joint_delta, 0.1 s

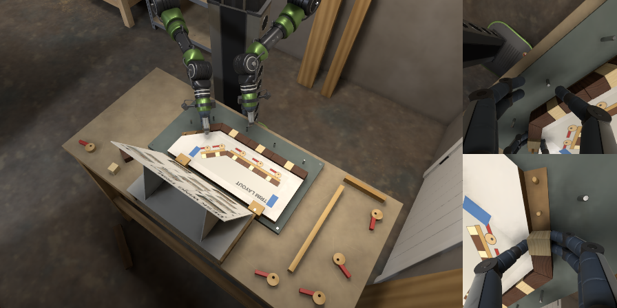R joints -52 -10 91 -26 -34 -147, 363 82 55, 17 10 -98, -81 -55 -20, 30, tips 0 -23 144, 12 24 146, -12 24 146. L joints -16 -37 117 -36 -59 -116, 264 226 84, -2 1 -100, 82 57 -1, 48, tips 0 33 145, 12 -31 146, -12 -32 146. Torso joints 823. Base. Camera 1016 521 1094, -47 -24 -85, -44 90 -1

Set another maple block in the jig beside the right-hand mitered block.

R501500501503498496502t500497500i500502500m500502500 L500500500500500499501t500500500i500500500m500500500 B500500500
